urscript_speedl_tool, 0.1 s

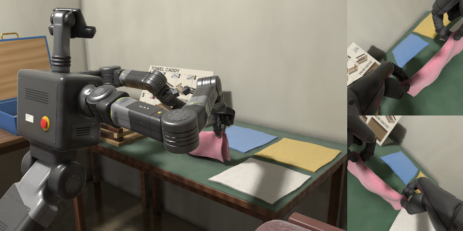R 153 460 1291, -1 100 0, 54 0 84, 2, tips 16 41 123, 23 59 125, 8 58 124, -10 43 56, -22 42 51. L 14 474 1420, 0 100 0, -79 0 -61, 2, tips 16 -41 122, 22 -58 125, 5 -57 124, -10 -43 56, -22 -42 51. Base. Camera 1349, -1 29 96, 100 3 0

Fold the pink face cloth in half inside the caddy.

speedl(in_tool([-0.005, 0.004, -0.056, 0.00, 0.00, 0.00]), a=5) # right
rq_move(255) # right
set_thumb([0.000, 0.000, 0.000]) # right
set_index([0.000, 0.000, 0.000]) # right
set_middle([0.000, 0.000, 0.000]) # right
set_ring([0.000, 0.000, 0.000]) # right
set_little([0.000, 0.000, 0.000]) # right
speedl(in_tool([0.005, 0.001, -0.071, 0.00, 0.00, 0.00]), a=5) # left
rq_move(255) # left
set_thumb([0.000, 0.000, 0.000]) # left
set_index([0.000, 0.000, 0.000]) # left
set_middle([0.000, 0.000, 0.000]) # left
set_ring([0.000, 0.000, 0.000]) # left
set_little([0.000, 0.000, 0.000]) # left
set_base([0.000, 0.000, 0.00])
